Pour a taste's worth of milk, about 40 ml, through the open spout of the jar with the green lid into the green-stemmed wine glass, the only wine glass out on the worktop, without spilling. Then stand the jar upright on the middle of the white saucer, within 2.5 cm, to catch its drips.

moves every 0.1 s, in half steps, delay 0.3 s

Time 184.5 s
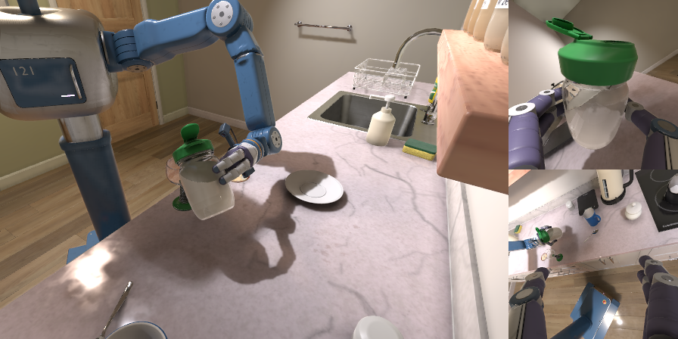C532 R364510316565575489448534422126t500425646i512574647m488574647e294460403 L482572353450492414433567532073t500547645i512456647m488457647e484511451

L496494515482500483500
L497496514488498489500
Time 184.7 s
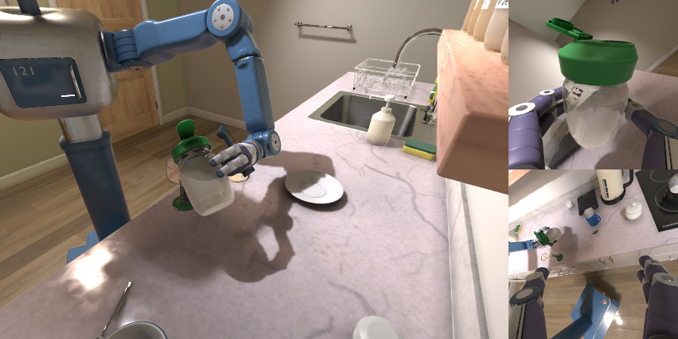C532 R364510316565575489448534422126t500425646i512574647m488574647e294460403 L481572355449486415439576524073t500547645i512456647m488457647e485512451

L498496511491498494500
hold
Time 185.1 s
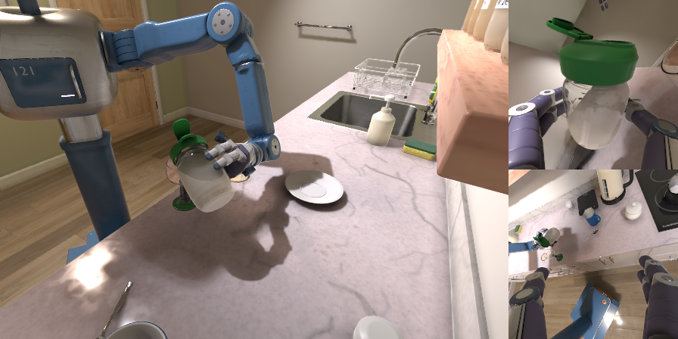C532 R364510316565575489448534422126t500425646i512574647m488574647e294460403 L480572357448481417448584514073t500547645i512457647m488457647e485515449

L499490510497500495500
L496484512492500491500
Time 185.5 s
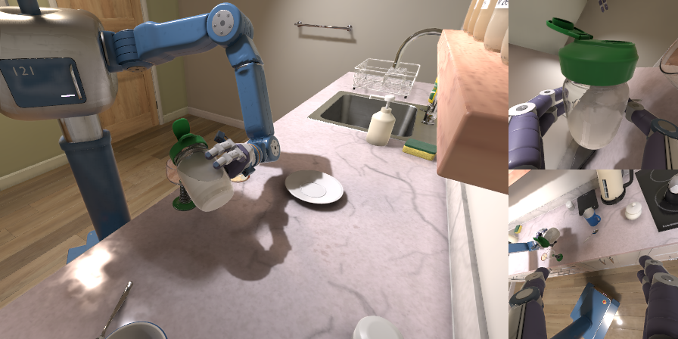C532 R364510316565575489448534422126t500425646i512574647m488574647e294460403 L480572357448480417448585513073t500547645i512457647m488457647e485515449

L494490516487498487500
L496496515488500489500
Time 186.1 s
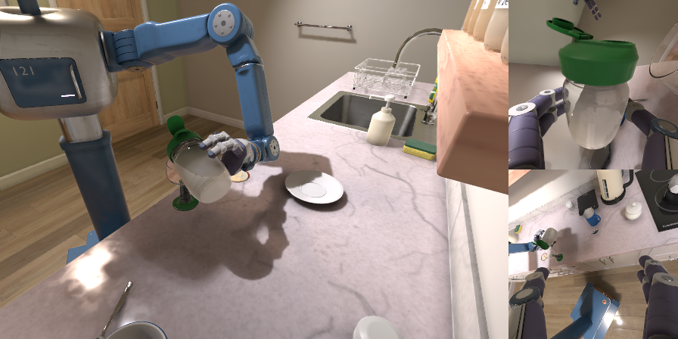C532 R364510316565575489448534422126t500425646i512574647m488574647e294460403 L479570360445475420459591500073t500547645i512457647m488458647e485515450

L500494507498500497500
L499492506498500497500
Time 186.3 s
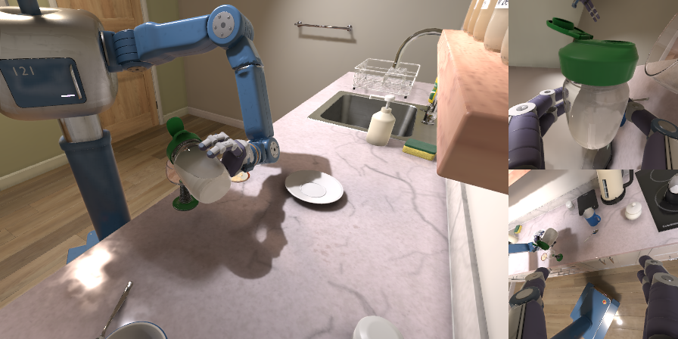C532 R364510315565575489448534422126t500425646i512574647m488574647e294460403 L478570360445475421460592498073t500547645i512457647m488458647e485516449

hold
L500492507499498498500
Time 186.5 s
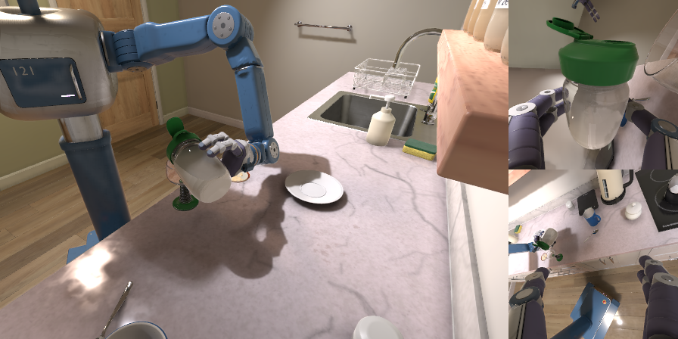C532 R364510316565575489448534422126t500425646i512574647m488574647e294460403 L478570360445474421461592497073t500547645i512457647m488458647e485516448

L500492507498498497500
L500494507498500497500
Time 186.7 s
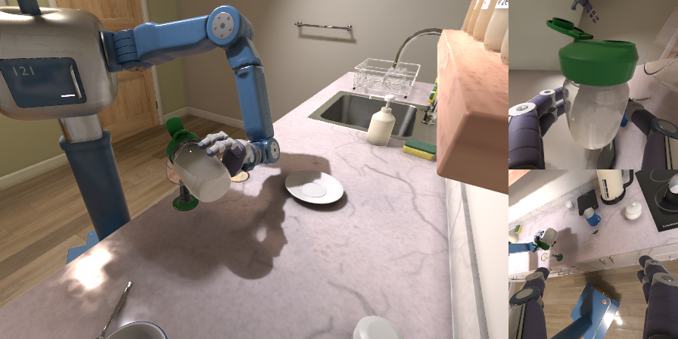C532 R364510316565575489448534422126t500425646i512574647m488574647e294460403 L478570360445474421462592496073t500547645i512457647m488458647e485516448

L499494506498500497500
L499494506496500498500
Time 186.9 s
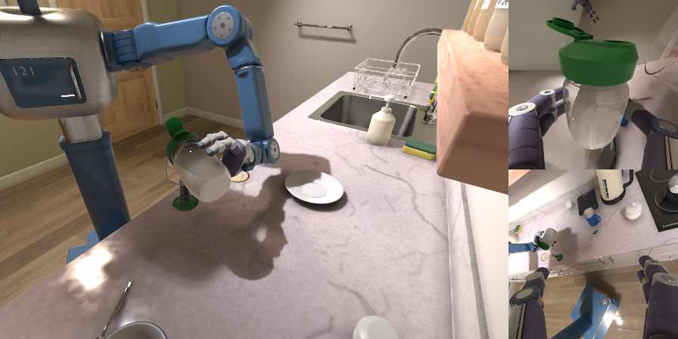C532 R364510315565575489448534422126t500425646i512574647m488574647e294460403 L478569360445474421462593495073t500547645i512457647m488458647e485516448

L500492507
L500494507498498497500
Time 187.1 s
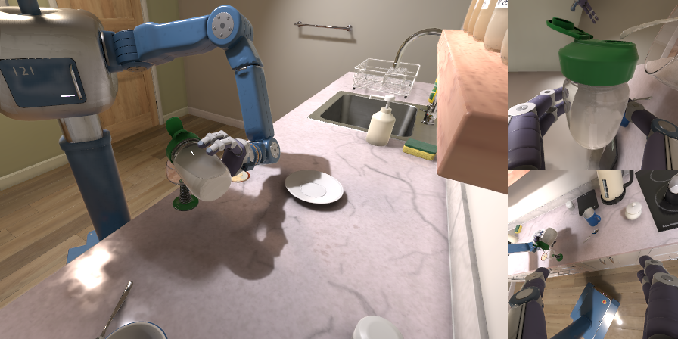C532 R364510316565575489448534422126t500425646i512574647m488574647e294460403 L478569360444473421463593495073t500547645i512457647m488458647e485516448

L500492507498498497500
hold
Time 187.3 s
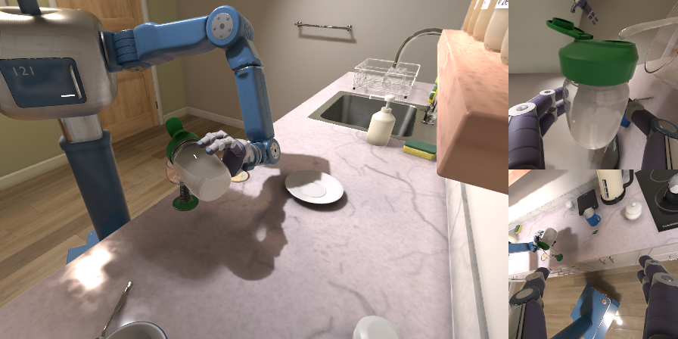C532 R364510316565575489448534422126t500425646i512574647m488574647e294460403 L478569360444472422464593493073t500547645i512457647m488458647e485516447

L499494506499500498500
L499494506498500497500
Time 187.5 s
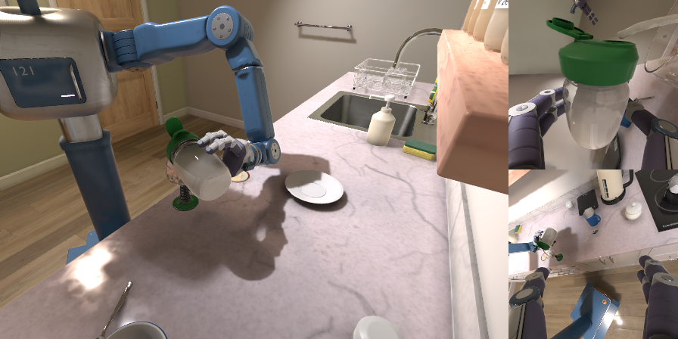C532 R364510316565575489448534422126t500425646i512574647m488574647e294460403 L478569360444472422465593492073t500547645i512457647m488458647e485516447

L499494506498500497500
L500494507498500497500
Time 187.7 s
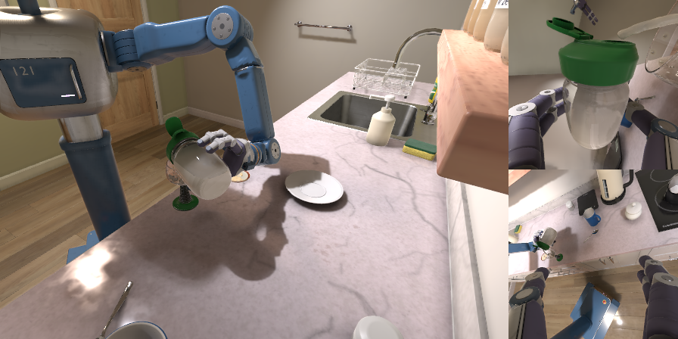C532 R364510316565575489448534422126t500425646i512574647m488574647e294460403 L478569360444472422465593491073t500547645i512457647m488458647e485516447

L500494507
L499494506500498500500
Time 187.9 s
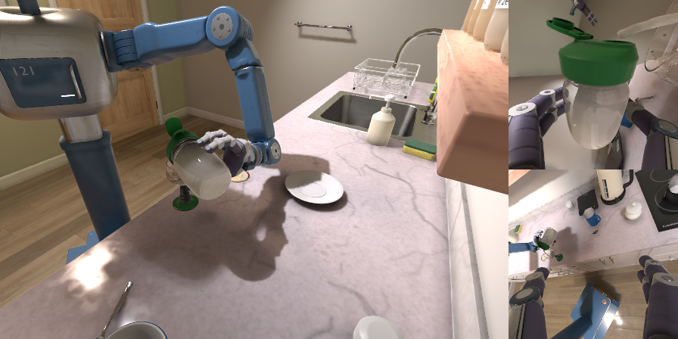C532 R364510316565575489448534422126t500425646i512574647m488574647e294460403 L478569360443472423467594490073t500547645i512457647m488458647e485516447

L499494506
hold
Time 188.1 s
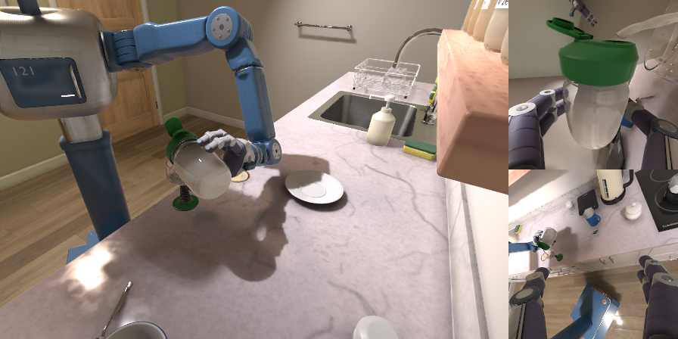C532 R364510316565575489448534422126t500425646i512574647m488574647e294460403 L478569360443472423467594490073t500547645i512457647m488458647e484517447

hold
hold
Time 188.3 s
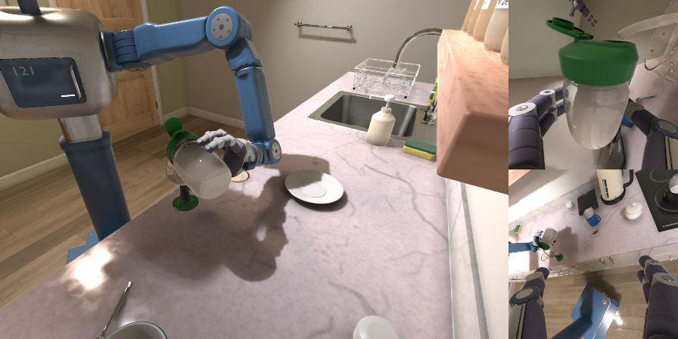C532 R364510316565575489448534422126t500425646i512574647m488574647e294460403 L478568360443471423467594489073t500547645i512457647m488458647e484517447

hold
L500494507
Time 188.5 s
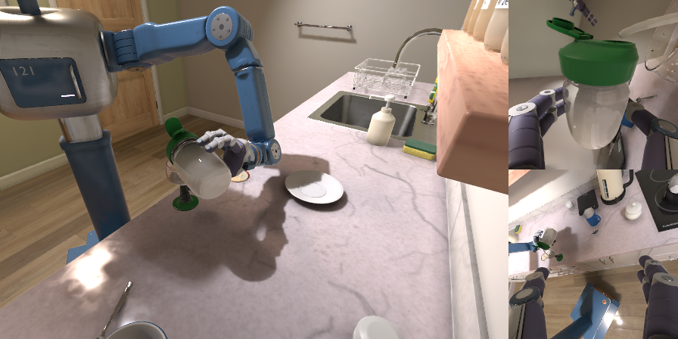C532 R364510316565575489448534422126t500425646i512574647m488574647e294460403 L478568360443471423467594489073t500547645i512457647m488458647e484516447

hold
hold
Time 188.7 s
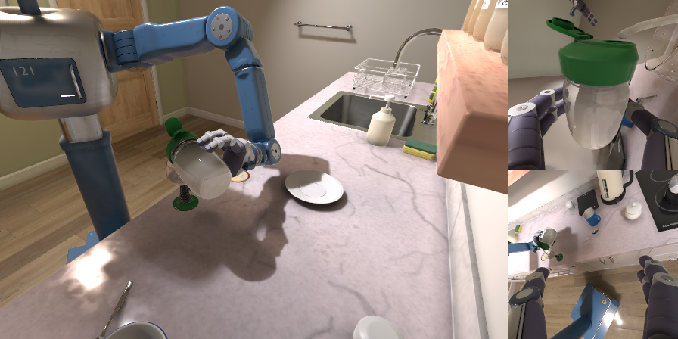C532 R364510316565575489448534422126t500425646i512574647m488574647e294460403 L478568360443471423467594489073t500547645i512457647m488458647e484516447

hold
hold
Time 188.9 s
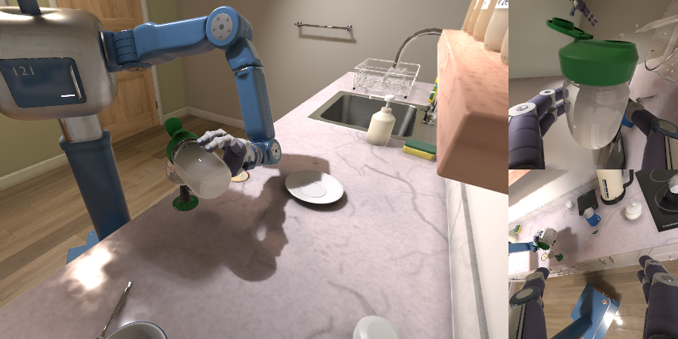C532 R364510316565575489448534422126t500425646i512574647m488574647e294460403 L478568360443471423467594489073t500547645i512457647m488458647e485516447

hold
hold
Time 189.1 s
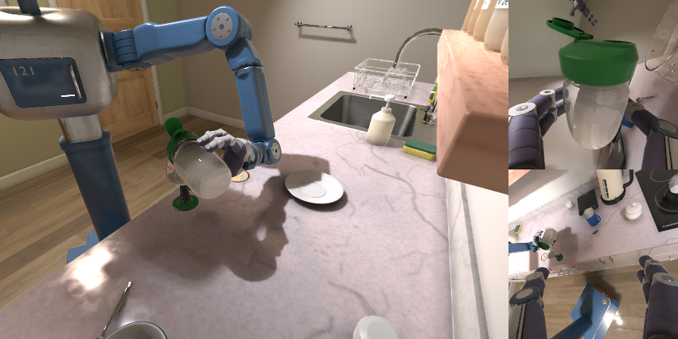C532 R364510316565575489448534422126t500425646i512574647m488574647e294460403 L478568360443471423467594489073t500547645i512457647m488458647e485516447

hold
hold
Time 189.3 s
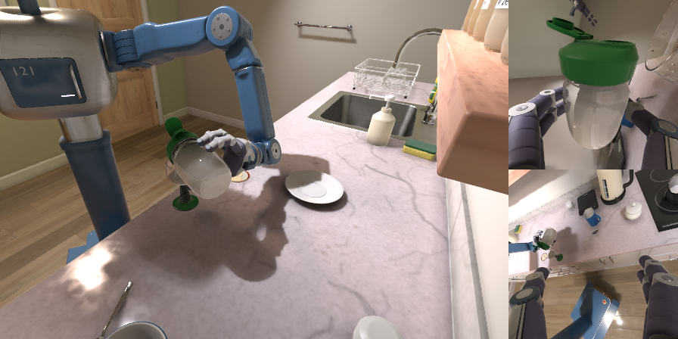C532 R364510316565575489448534422126t500425646i512574647m488574647e294460403 L478568360443471423467594489073t500547645i512457647m488458647e485516447

hold
hold
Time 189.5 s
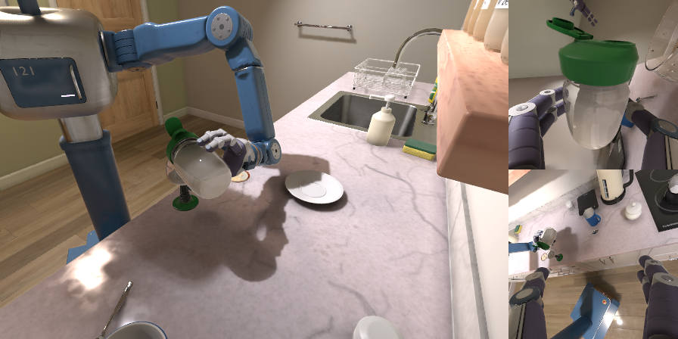C532 R364510316565575489448534422126t500425646i512574647m488574647e294460403 L478568360443471423467594489073t500547645i512457647m488458647e485516447

hold
hold
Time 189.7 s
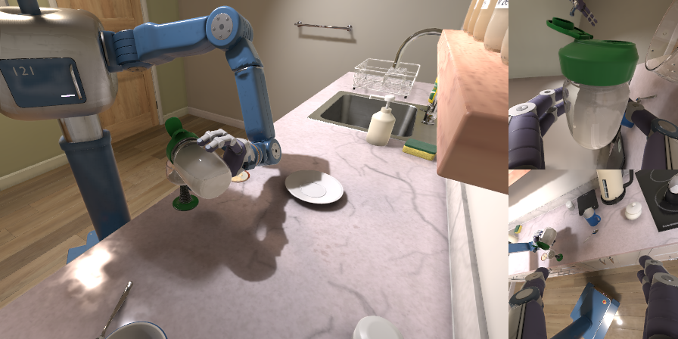C532 R364510316565575489448534422126t500425646i512574647m488574647e294460403 L478568360443471423467594489073t500547645i512457647m488458647e485516447

hold
hold
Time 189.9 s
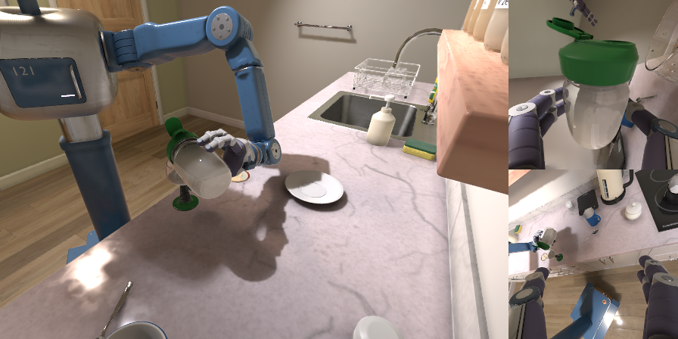C532 R364510316565575489448534422126t500425646i512574647m488574647e294460403 L478568360443471423467594489073t500547645i512457647m488458647e485516447

hold
L498496508499500498500
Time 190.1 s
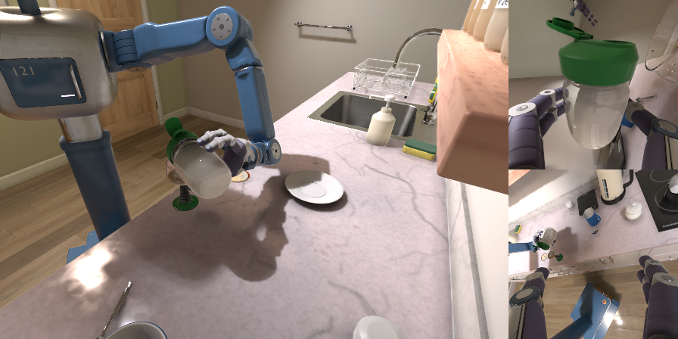C532 R364510316565575489448534422126t500425646i512574647m488574647e294460403 L478568360443471423467594489073t500547645i512457647m488458647e485516447

hold
hold
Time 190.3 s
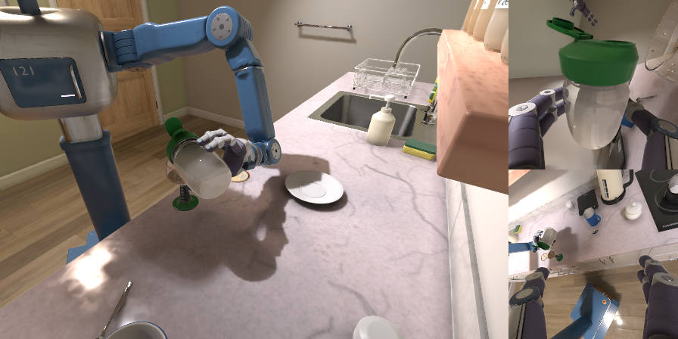C532 R364510316565575489448534422126t500425646i512574647m488574647e294460403 L478568360443471423467594489073t500547645i512457647m488458647e485516447

hold
hold
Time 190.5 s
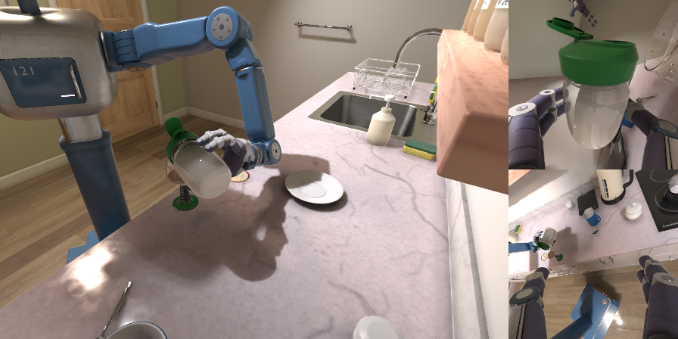C532 R364510316565575489448534422126t500425646i512574647m488574647e294460403 L478568361443471423467594489073t500547645i512457647m488458647e485517447

hold
hold
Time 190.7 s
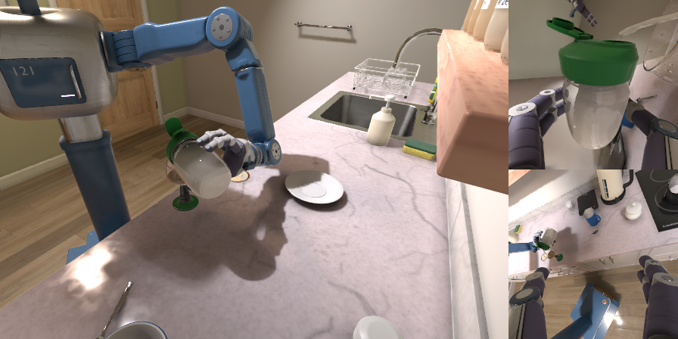C532 R364510316565575489448534422126t500425646i512574647m488574647e294460403 L478569361443471423468594489073t500547645i512457647m488458647e485517447

hold
hold
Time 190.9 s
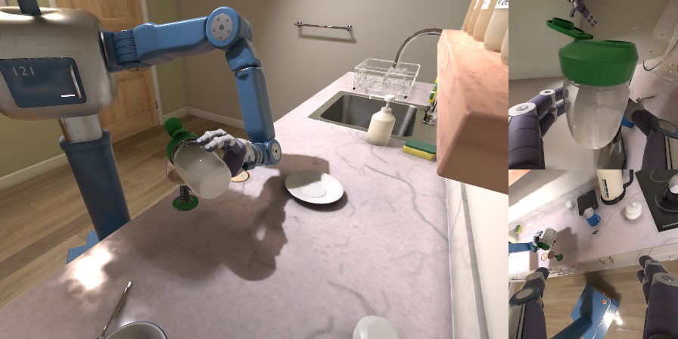C532 R364510316565575489448534422126t500425646i512574647m488574647e294460403 L478569361443471423468594489073t500547645i512457647m488458647e485517447

hold
hold
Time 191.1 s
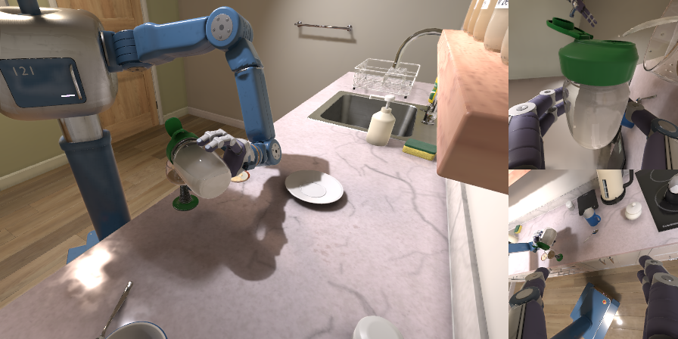C532 R364510316565575489448534422126t500425646i512574647m488574647e294460403 L478569361443471423468594489073t500547645i512457647m488458647e485517447

L501494504501500497500
L503492501507510493500
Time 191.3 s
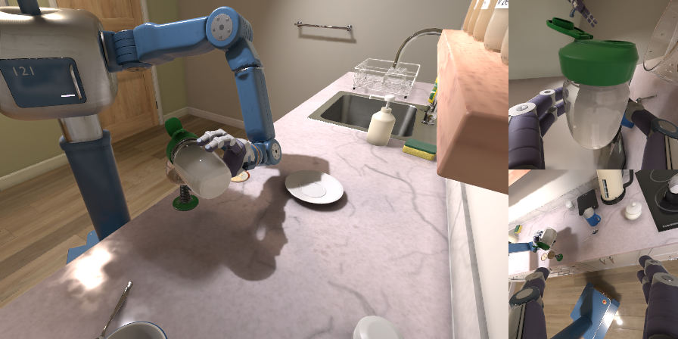C532 R364510316565575489448534422126t500425646i512574647m488574647e294460403 L478569361443471423468594489073t500547645i512457647m488458647e485517447

L506490498517520486500
L509486499521522481500
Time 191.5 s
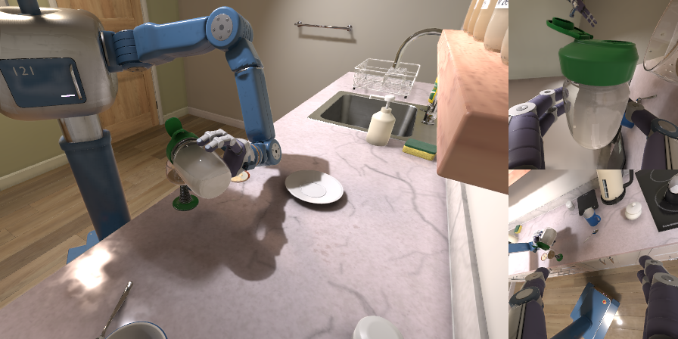C532 R364510316565575489448534422126t500425646i512574647m488574647e294460403 L478569361443471423468594489073t500547645i512457647m488458647e485517447

L510484501523522480500
L512482504523524477500
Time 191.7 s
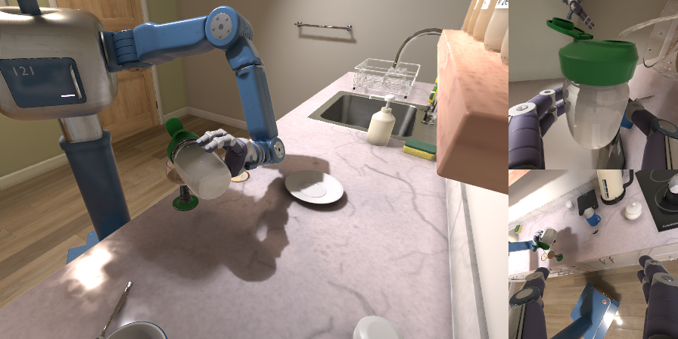C532 R364510316565575489448534422126t500425646i512574647m488574647e294460403 L479568360438476425470595494073t500547645i512457647m488458647e484516446

L512482507523522477500
L511480509523520477500
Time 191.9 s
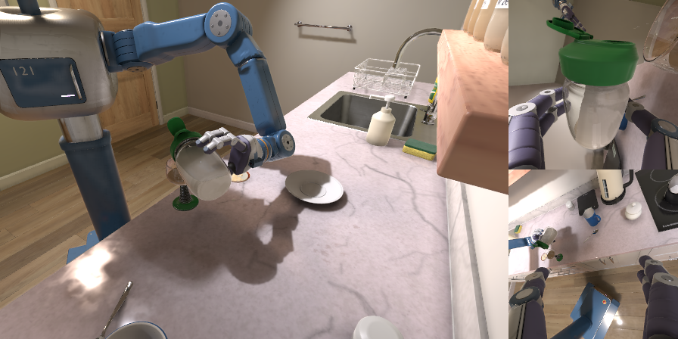C532 R364510316565575489448534422126t500425646i512574647m488574647e294460403 L480568359430486430477597503073t500547645i512457647m488458647e484515446

L513478513523520477500
L514476517522520476500
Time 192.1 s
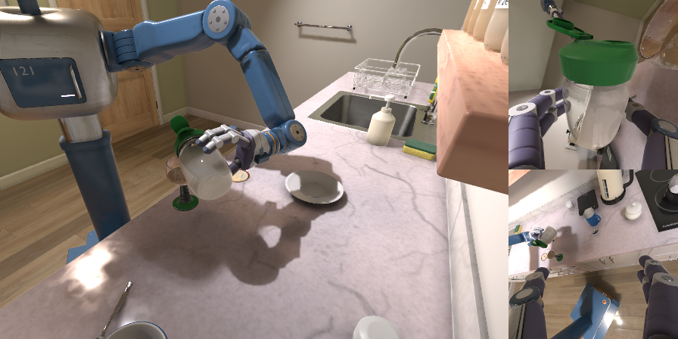C532 R364510316565575489448534422126t500425646i512574647m488574647e294460403 L481567359423498436486598514073t500547645i512457647m488458647e483513446

L511476519522520476500
L509476521522520476500
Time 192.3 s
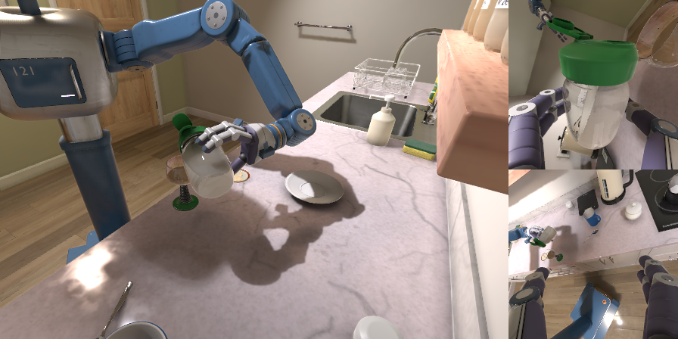C532 R364510316565575489448534422126t500425646i512574647m488574647e294460403 L482566360419510442495597523073t500547645i512457647m488458647e482511445

L508476523523520473500
L507478524521520474500
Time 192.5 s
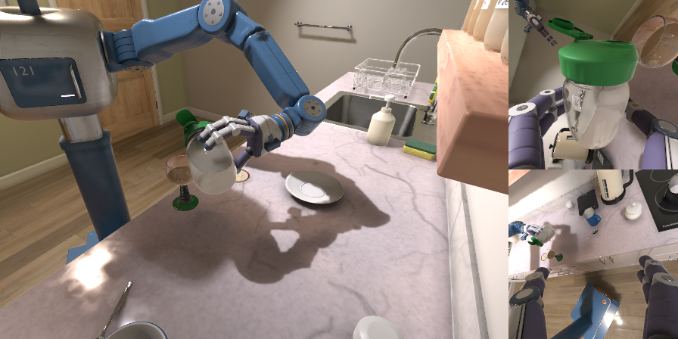C532 R364510316565575489448534422126t500425646i512574647m488574647e294460403 L484564361416521450506595530073t500547645i512457647m488458647e481509444

L508478526521520474500
L506482527521520474500
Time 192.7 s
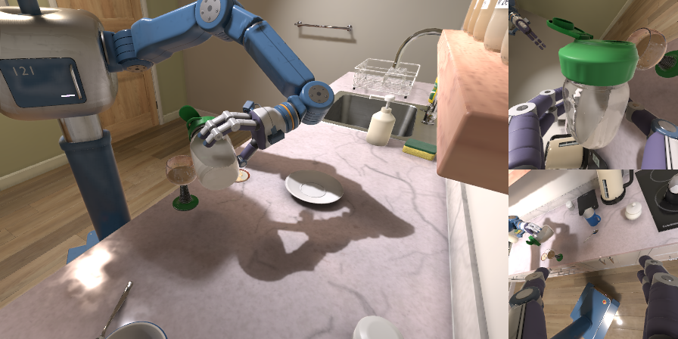C532 R364510316565575489448534422126t500425646i512574647m488574647e294460403 L485562363415533459517591537073t500547645i512457647m488458647e480507442

L504484528518520473500
L504486531517520472500
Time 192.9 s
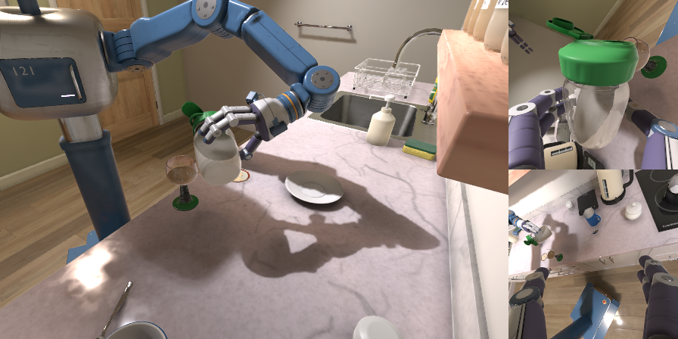C532 R364510316565575489448534422126t500425646i512574647m488574647e294460403 L486561365416544469529586542073t500547645i512457647m488458647e478506440

L502490532516522473500
L502494535517522474500
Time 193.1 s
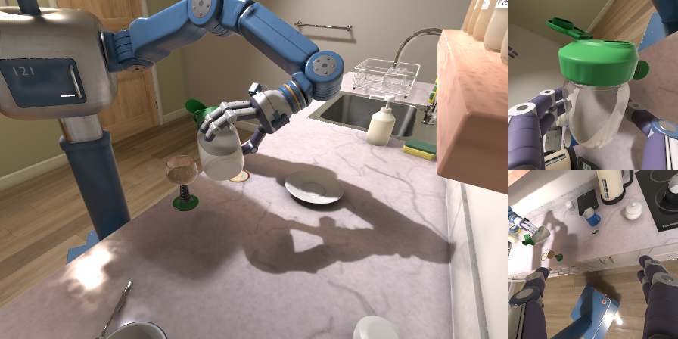C532 R364510316565575489448534422126t500425646i512574647m488574647e294460403 L488560367419554479540579546073t500547645i512457647m488458647e476505438

L502498535517524474500
L502504535517524474500
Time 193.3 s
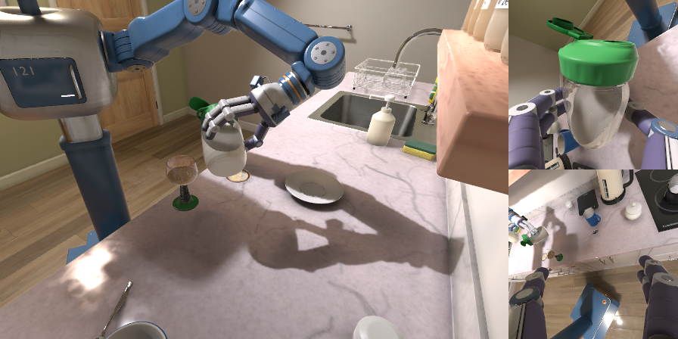C532 R364510316565575489448534422126t500425646i512574647m488574647e294460403 L489559369423563488552572546073t500547645i512457647m488458647e474503436

L502508535517524474500
L503512537518524476500
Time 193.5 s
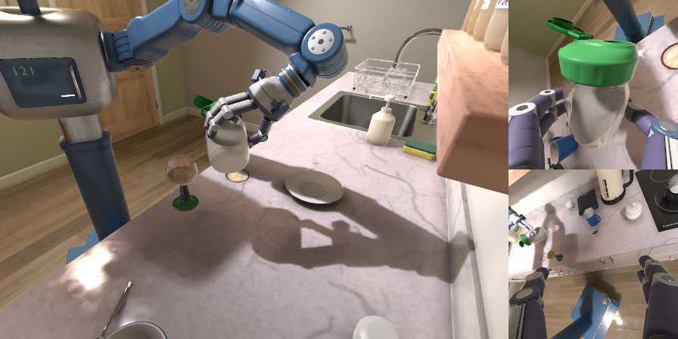C532 R364510316565575489448534422126t500425646i512574647m488574647e294460403 L491558372429571498563564545073t500547645i512457647m488458647e473503433

L504514538519526478500
L503516541519526478500
